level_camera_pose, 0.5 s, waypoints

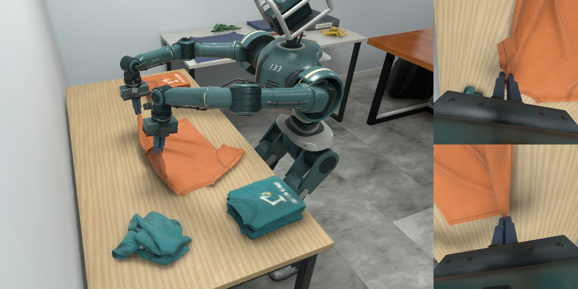R -338 718 1276, 0 100 1, -88 1 -48, 3. L -208 707 982, -16 99 -6, 87 17 47, 6. Base. Camera 1619, 0 57 82, 100 0 0
R416679569500600501412501452003 L448677495484599494587517547006 B500500500

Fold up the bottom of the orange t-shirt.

R416679569501600501412501452000 L448676496484599493587517547007
